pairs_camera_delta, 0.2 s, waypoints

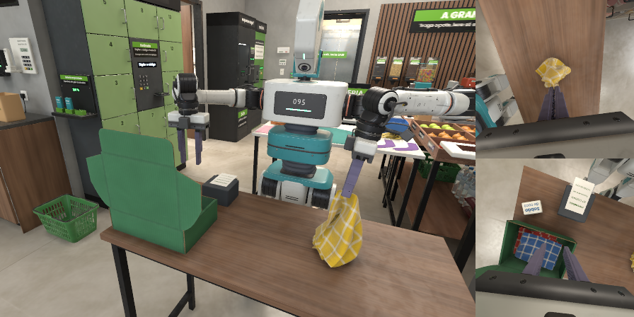R -164 5 899, -2 93 37, 97 10 -21, 45. L 309 95 727, -14 91 39, -39 31 -87, 3. Base. Camera 558, 2 -93 -36

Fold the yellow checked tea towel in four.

R: position x=+0 y=+0 z=+0 | L: position x=+17 y=+16 z=-2 rotation rx=+0.3 ry=-0.2 rz=+0.4 grip=+3 | base forward=+0 left=+0 turn_left=+0.0
